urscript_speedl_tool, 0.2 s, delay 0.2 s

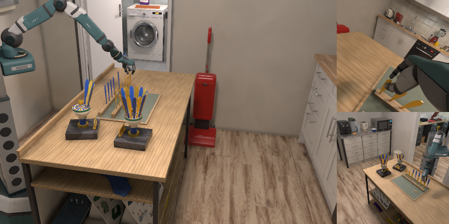R -231 724 2021, 5 96 27, 99 -2 -11, 7, tips 15 31 124, 15 62 125, 6 43 74. Base. Camera 882, 1 45 90, 100 -3 0

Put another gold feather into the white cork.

speedl(in_tool([0.000, -0.001, 0.002, 0.00, 0.00, 0.00]), a=5)
rq_move(240)
set_thumb([0.000, -0.006, 0.006])
set_index([-0.001, 0.010, 0.006])
set_middle([0.000, 0.000, 0.000])
set_base([0.000, 0.000, 0.00])
